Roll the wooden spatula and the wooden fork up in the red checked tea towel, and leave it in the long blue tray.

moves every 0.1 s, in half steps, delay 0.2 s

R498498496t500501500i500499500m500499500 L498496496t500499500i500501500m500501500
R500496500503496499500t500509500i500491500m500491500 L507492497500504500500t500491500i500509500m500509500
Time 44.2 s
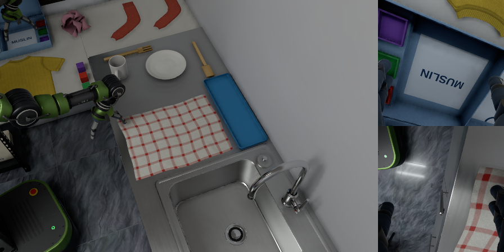C557 R405827468500600500580500560126t500425646i512574647m488574647e354741429 L279817609500600500420500440126t500575645i512426647m488426647e261739542

R505490503507488500500t500512500i500488500m500488500 L519486496499512497500t500488500i500512500m500512500
R513482514513474499500t500511500i500489500m500489500 L542476495496526495500t500489500i500511500m500511500
R519472518518460498500t500510499i500490499m500490499 L563464493494542491500t500489500i500511500m500511500
R523460526524446497500t500511500i500489500m500489500 L587452490491558489500t500489500i500511500m500511500
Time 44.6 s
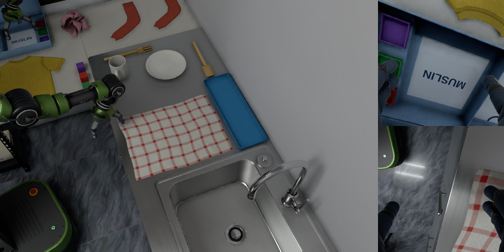C557 R406826469500600502578499563112t500435646i512563647m488563647e354741429 L281816609501600499417500444112t500565646i512436647m488436647e262738542

R525450527529432496500t500511500i500489500m500489500 L605442485489572488500t500489500i500511500m500511500
R523442526529424496500t500512500i500488500m500488500 L617438479488580489500t500489500i500511500m500511500
R521438522528420495500t500511500i500489500m500489500 L620436474486584488500t500489500i500511500m500511500
R519436518523418494500t500511500i500489500m500489500 L619440468486588488500t500489500i500511500m500511500
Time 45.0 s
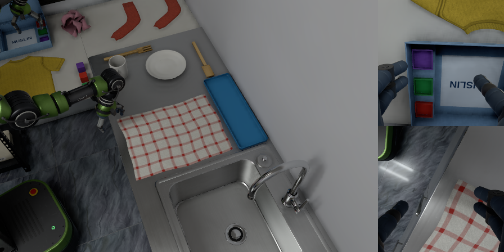C557 R410818475497598519547485587083t500449646i512549647m488549647e352743428 L300806607506599491402504482084t500551646i512450647m488450647e271735541

R514436515522416493500t500511500i500488500m500488500 L616440466486590488500t500489500i500511500m500511500
R512436511517414493500t500512500i500488500m500488500 L613446463488592489500t500489500i500512500m500512500
R510436507514412490500t500512500i500488500m500488500 L611450462491594489500t500488500i500512500m500512500
R512438504514410487500t500512500i500488500m500488500 L607458462492596487500t500496499i500503499m500503499
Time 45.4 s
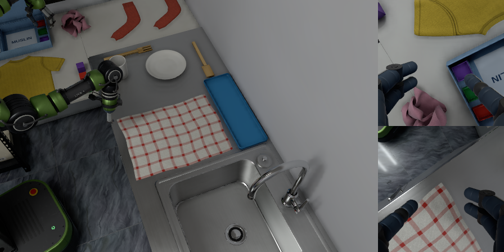C557 R413807478489595529500471596055t500463646i512535647m488535647e350745427 L320796602505598480407511534058t500538646i512463647m488463647e281730538

R512440501512410486500t500513500i500487500m500487500 L608462463495598487500t500487497i500510498m500510498
R512442501510408485500t500505499i500496499m500496499 L607470465497600486500t500496499i500503499m500503499
R513442502508408481500t500513496i500490497m500490497 L610476467501602484500t500488497i500509498m500509498
R514444505506406480500t500504499i500497499m500497499 L611482470504600481500t500502501i500499501m500499501
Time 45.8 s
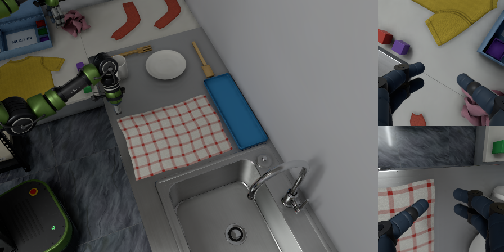C557 R415798479481594528455466582030t500476646i512523647m488523647e348746426 L337791596499597475437519575039t500528644i512472646m488472646e288728535

R514444505505406479500t500511497i500491498m500491498 L614486469508600478500t500494499i500505500m500505500
R513446506501406477500t500497502i500500502m500500502 L615490467511596476500t500505502i500498501m500498501
R510446507501408474500t500504499i500497500m500497500 L618490467514596476500
R510446507498408472500t500495502i500503501m500503501 L617488464517592475500i500497501m500497501
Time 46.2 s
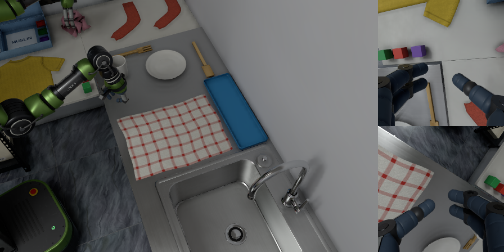C557 R418788480479596520414472543015t500485643i512516645m488516645e347748425 L357788591495598479493521598031t500523644i512475646m488475646e294726530

R509444504495410472500 L617482461520590478500
R509446504492416473500 L606478459521582480500
R507450500491426474500 L592474462523572484500
R506460499491442477500 L572476467520556489500
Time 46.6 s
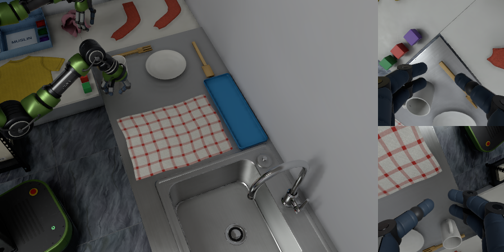C557 R420779481487599508401488491020t500481645i512518646m488518646e345749424 L378786585499600491549508587038t500528645i512473647m488473647e299725525

R503470499494458481500 L549480475517540493500
R501480498496476488500 L529486483511524495500
R500488500499488494500
hold
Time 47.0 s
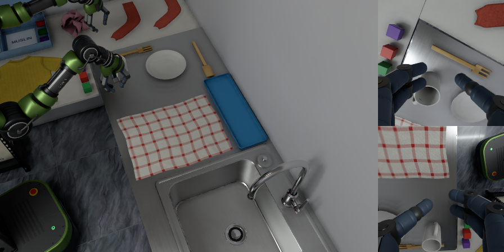C557 R422772481499600501409499459022t500480645i512519646m488519646e344750424 L391782580504600502574496567038t500528645i512473647m488473647e302724521

hold
L497498498
hold
L497496498
hold
R495498497 L493494495
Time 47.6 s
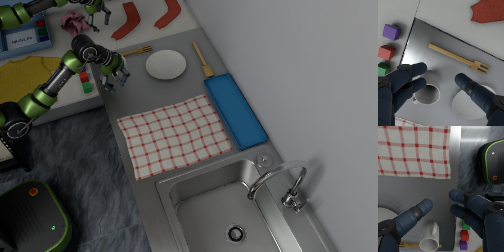C557 R422772481500600501410500456022t500480645i512519646m488519646e344750424 L392782580504600503576494565038t500528645i512473647m488473647e302725520

hold
L493496495
hold
hold
hold
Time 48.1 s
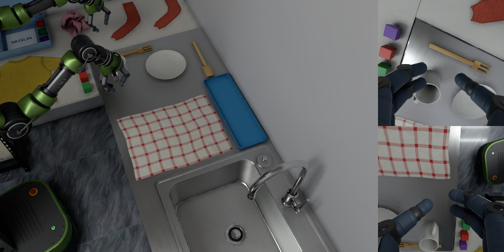C557 R422771481500600501410500456022t500480645i512519646m488519646e343751423 L392781580505600503576494565038t500528645i512473647m488473647e302726520

B502500499
B507500497
R498498499 B513499494
B519499490
B525498487
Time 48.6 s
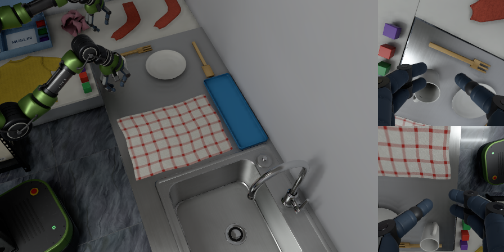C557 R423771481500600501410500456022t500480645i512519646m488519646e344751424 L393781579505600503577494564038t500528645i512473647m488473647e303726521

B531498485
B537498483
R498498499 B541498481
B544497479
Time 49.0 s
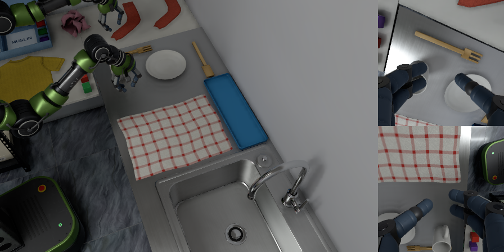C557 R435771480500600501408500460022t500480645i512519646m488519646e353750426 L409781580505600503579494561038t500528645i512473647m488473647e315725524

B546497477
B549497476
B551497475
B551496475
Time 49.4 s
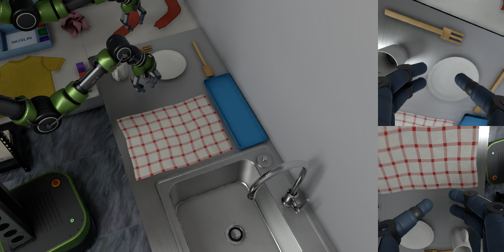C557 R455771479500600501406500466022t500480645i512519646m488519646e368750430 L435781580505600503583494556038t500528645i512473647m488473647e336725530

B551496475
B550496476
B549497476
B546497477
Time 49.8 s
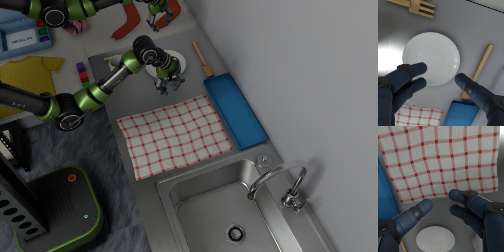C557 R477771475500600501404500473022t500480645i512519646m488519646e387750432 L465781578505600502587494550038t500528645i512473647m488473647e362726535

B543498479
B539498482
B535498483
B529498485
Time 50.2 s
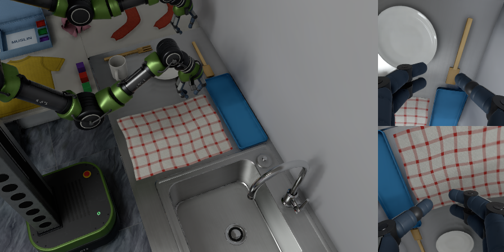C557 R496772470500600501402500479022t500480645i512519646m488519646e404751434 L491781574505600502590495544038t500528645i512473647m488473647e386726538

B524499488
B518499492
B512499494
L493496500
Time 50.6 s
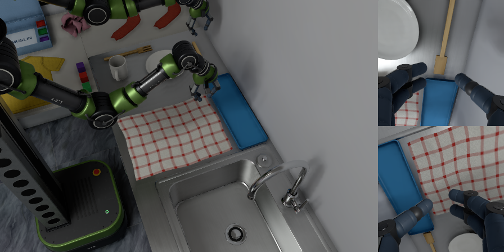C557 R508772467500600501401500483022t500480645i512519646m488519646e415751434 L507782570505600502591495540038t500528645i512473647m488473647e402726539

hold
hold
hold
hold
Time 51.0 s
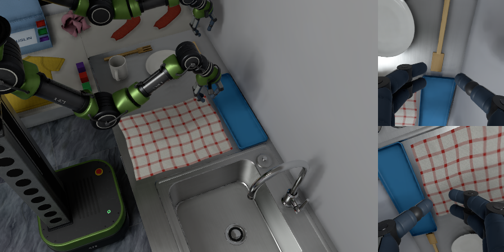C557 R509771466500600501401500484022t500480645i512519646m488519646e417751434 L509781569505600502592494540038t500528645i512473647m488473647e405726539

hold
hold
hold
hold
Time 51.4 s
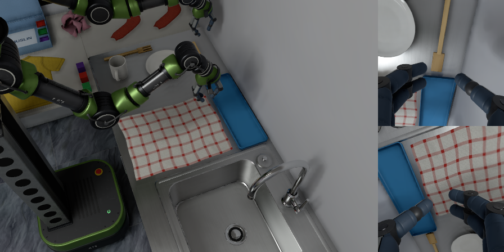C557 R509771466500600501401500484022t500480645i512519646m488519646e418750434 L509781570505600502592494540038t500528645i512473647m488473647e406725539

hold
R496500499 L494498498
R498508499e506506502 L496508499e506500502
R500522500e506520502 L497522501e506512502
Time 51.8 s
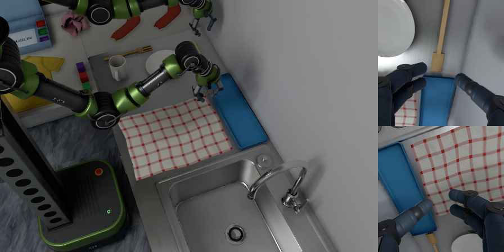C557 R509771466500600501401500484022t500480645i512519646m488519646e418751434 L509781569505600502592494540038t500528645i512473647m488473647e405726539

R498536499e506536502 L498536499e506530502
R497550501e503546502 L498548499e506540502
R497560501e500552500 L497560498e506544502
R497562501e500552500 L496562499e506544502
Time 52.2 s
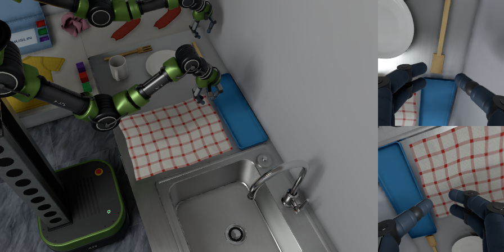C557 R510776466500600501401500484022t500480645i512519646m488519646e418754434 L509786570505600502592494540038t500528645i512473647m488473647e406729539

R497556498e502550501 L496556499e506542502
R497552498e504548501 L496550499e506542502
R498546499e504548501 L496546499e506542502
R497548501e506548502 L496546499e506542502
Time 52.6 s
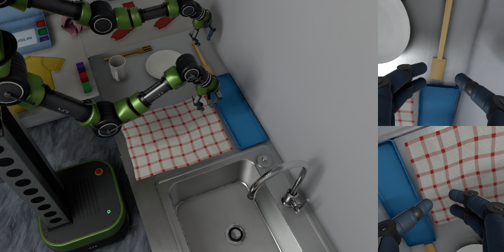C557 R509787466500600501401500484022t500480645i512519646m488519646e417763434 L509797569505600502592495540038t500528645i512473647m488473647e406738539

R497548501e503548502 L497548501e506542502
R497548501e503548502 L497548501e506542502
R498548499e504548501 L496548499e506542502
R498548499e504548501 L497548498e506542502
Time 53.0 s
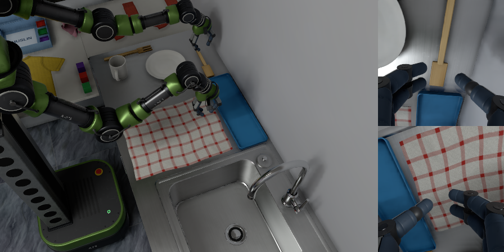C557 R509795466500600501401500484022t500480645i512519646m488519646e417772434 L509805570505600502592494540038t500528645i512473647m488473647e406747539

R498550499e504548501 L497550498e506542502
R497550501e503548502 L497548498e506542502
R497546501e504548501 L496544499e506542502
R497536501e508544503 L496534499e504544501
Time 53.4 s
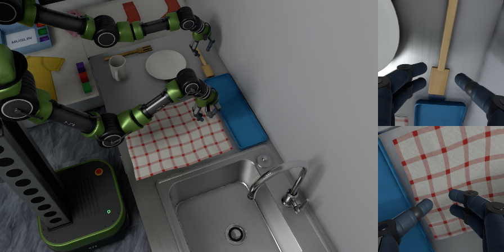C557 R510804466500600501401500484022t500480645i512519646m488519646e417781434 L509814569505600502592494540038t500528645i512473647m488473647e406756539

R497522498e508532503 L496522499e504530501
hold
R498500499
hold
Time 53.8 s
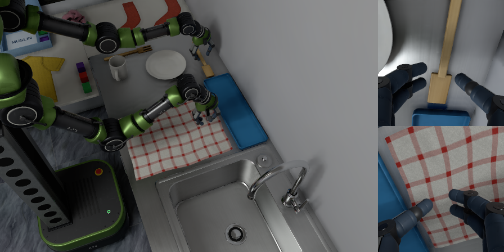C557 R509811466500600501401500484022t500480645i512519646m488519646e418789434 L509820570505600502592494540038t500528645i512473647m488473647e406764539

hold
hold
hold
L497500501
L499504502
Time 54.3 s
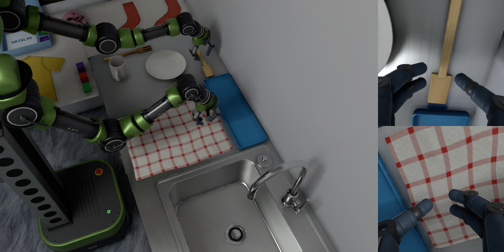C557 R510811466500600501401500484022t500480645i512519646m488519646e418789434 L509820569505600502592494540038t500528645i512473647m488473647e406765539

L499508502
L501510503
L499512504
L499510504
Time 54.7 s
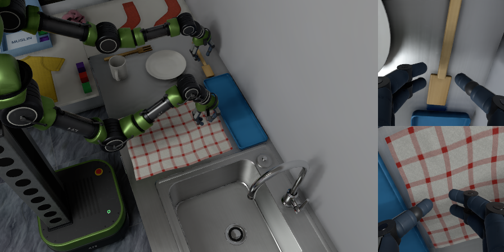C557 R510811466500600501401500484022t500480645i512519646m488519646e418789434 L509822570505600502592495540038t500528645i512473647m488473647e406764539

L498510503
L499508502500498500500
L499510502
L499510502
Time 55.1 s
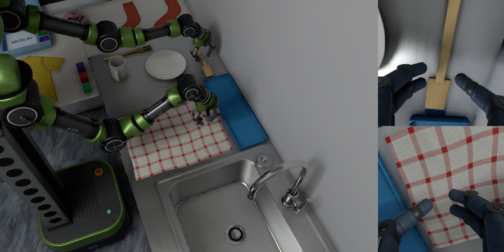C557 R510811466500600501401500484022t500480645i512519646m488519646e418789434 L510824571505600502592494540038t500528645i512473647m488473647e407763539

L498512503
L499510504
L498510503
L497508501
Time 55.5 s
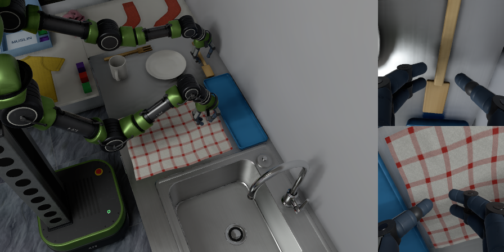C557 R510811466500600501401500484022t500480645i512519646m488519646e418789434 L510826571505600502591495541038t500528645i512473647m488473647e408761540

L496510499
L496510499
L496510499
L496510499
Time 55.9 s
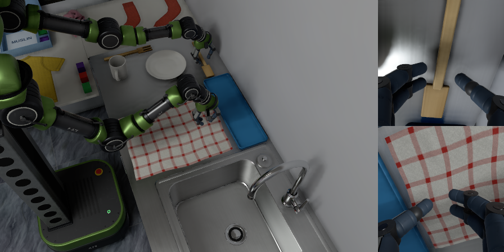C557 R510811466500600501401500484022t500480645i512519646m488519646e418790434 L510828571505600502591495540038t500528645i512473647m488473647e408760540

L494510498
L496508499
L494508498
L496508499
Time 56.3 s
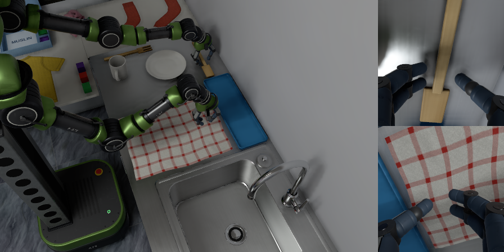C557 R510811466500600501401500484022t500480645i512519646m488519646e418790434 L511830572505600502591495540038t500528645i512473647m488473647e409758540

L494510498
L494496498
Li500501500
hold
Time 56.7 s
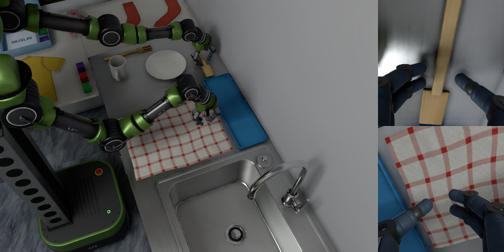C557 R509810466500600501401500484022t500480645i512519646m488519646e418789434 L511831572505600502591495541038t500528645i512473646m488473646e410756541

hold
hold
hold
Lt500495500i500505500m500505500
